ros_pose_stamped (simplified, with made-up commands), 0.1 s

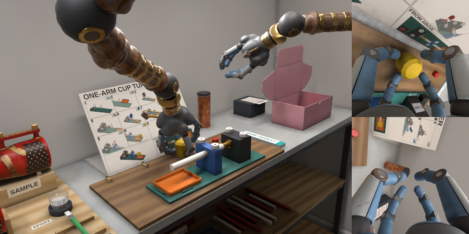R 680 -240 291, 79 21 -57, 59 -51 63, 34, tips 0 -27 179, 26 0 178, 0 27 179, -26 0 178. L 678 15 49, 24 -39 -89, 93 -17 32, 69, tips 0 44 179, 45 0 179, 0 -45 179, -44 0 179. Base. Camera -145 686 515, 74 -59 -32, -63 -77 -5
right_pose: {position: {x: 0.6804, y: -0.2397, z: 0.2908}, orientation: {x: 0.749, y: 0.476, z: 0.440, w: 0.138}}
right_gripper: {position: 0.0339}
right_thumb: {thumb_x: 0.0000, thumb_y: -0.0265, thumb_z: 0.1792}
right_index: {index_x: 0.0265, index_y: 0.0003, index_z: 0.1785}
right_middle: {middle_x: -0.0003, middle_y: 0.0269, middle_z: 0.1792}
right_ring: {ring_x: -0.0260, ring_y: 0.0001, ring_z: 0.1784}
left_pose: {position: {x: 0.6776, y: 0.0147, z: 0.0488}, orientation: {x: 0.764, y: 0.601, z: -0.027, w: 0.231}}
left_gripper: {position: 0.0695}
left_thumb: {thumb_x: 0.0000, thumb_y: 0.0443, thumb_z: 0.1786}
left_index: {index_x: 0.0447, index_y: -0.0001, index_z: 0.1791}
left_middle: {middle_x: -0.0004, middle_y: -0.0447, middle_z: 0.1791}
left_ring: {ring_x: -0.0444, ring_y: 0.0003, ring_z: 0.1789}
base: {forward: 0.0000, left: 0.0000, turn_left: 0.000}

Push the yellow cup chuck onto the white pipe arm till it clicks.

right_pose: {position: {x: 0.6803, y: -0.2397, z: 0.2908}, orientation: {x: 0.749, y: 0.476, z: 0.440, w: 0.138}}
right_gripper: {position: 0.0335}
right_thumb: {thumb_x: 0.0000, thumb_y: -0.0264, thumb_z: 0.1792}
right_index: {index_x: 0.0266, index_y: 0.0003, index_z: 0.1784}
right_middle: {middle_x: -0.0003, middle_y: 0.0268, middle_z: 0.1792}
right_ring: {ring_x: -0.0261, ring_y: 0.0000, ring_z: 0.1784}
left_pose: {position: {x: 0.6777, y: 0.0148, z: 0.0492}, orientation: {x: 0.764, y: 0.602, z: -0.026, w: 0.232}}
left_gripper: {position: 0.0672}
left_thumb: {thumb_x: 0.0000, thumb_y: 0.0423, thumb_z: 0.1786}
left_index: {index_x: 0.0418, index_y: -0.0001, index_z: 0.1791}
left_middle: {middle_x: -0.0004, middle_y: -0.0419, middle_z: 0.1792}
left_ring: {ring_x: -0.0421, ring_y: 0.0003, ring_z: 0.1789}
base: {forward: 0.0000, left: -0.0001, turn_left: 0.000}
